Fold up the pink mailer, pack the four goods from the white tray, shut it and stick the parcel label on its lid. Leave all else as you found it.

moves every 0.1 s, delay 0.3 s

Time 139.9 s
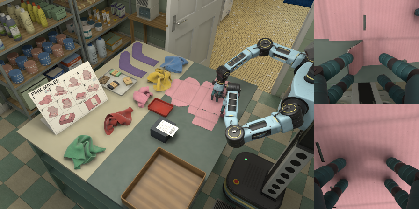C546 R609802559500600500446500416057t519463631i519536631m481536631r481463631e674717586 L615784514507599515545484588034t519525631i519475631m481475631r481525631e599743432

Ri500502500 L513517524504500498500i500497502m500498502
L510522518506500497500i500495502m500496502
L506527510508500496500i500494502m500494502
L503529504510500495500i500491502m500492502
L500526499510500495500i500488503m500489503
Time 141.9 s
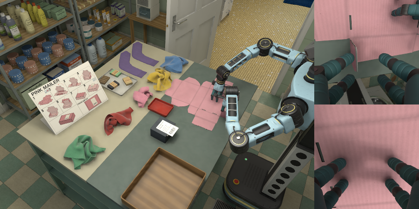C546 R609802559500600500446500416059t519463631i519538631m481537631r481463631e674716586 L614780513517593534543462582035t519525631i519474631m481474631r481525631e602741419

Ri500497500m500500501
Rm500499500
L499501502
Ri500500499
Ri500501500
Rt500499500
hold
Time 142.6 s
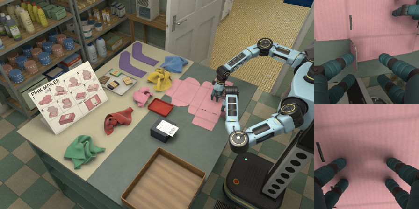C546 R609802559500600500446500416057t519463631i519536631m481537631r481463631e674716586 L614780513518593533543462582035t519525631i519474631m481474631r481525631e602741420

Rr500500499
hold
R501500500 L501502501495500503500
R502489500 L501506501486500507500
R502478500 L502510501477500512500
R502469501 L502512501472499515500
R502471501t500501500 L503515501476499514500
R502482500 L502521500485500509500
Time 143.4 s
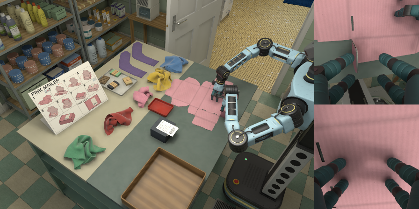C546 R609801559500600500446500416059t519462631i519537631m481537631r481463631e675715586 L613782513514596525544471585035t519525631i519474631m481474631r481525631e600742426

Rm500501500 L501526499
L500527499
L501521499t500495500i500505500m500505500r500495500
L501513499500500501500
Lt500495500i500505500m500505500r500495500
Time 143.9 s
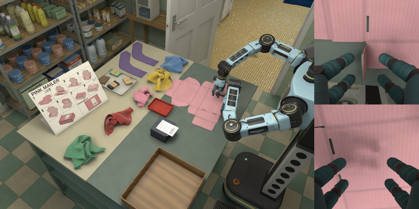C546 R609792560500600500446500416058t519463631i519537631m481537631r481463631e676711588 L613790513501600500546500589034t519525631i519474631m481474631r481525631e599744438

L501501500t500495500i500505500m500505500r500495500
Lt500495500i500505500m500505500r500495500
Lt500495500i500505500m500505500r500495500
Lt500495500i500505500m500505500r500495500
Lt500495500i500505500m500505500r500495500
